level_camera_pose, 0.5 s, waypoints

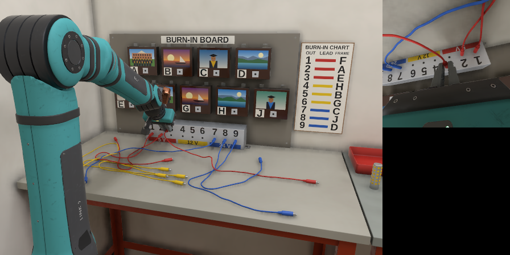R -100 392 1219, 22 70 68, -95 1 31, 11. Camera 1277, 0 30 95, 100 1 0
R475598555522570568405501531011

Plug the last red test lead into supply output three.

R474601559521570568405500530000
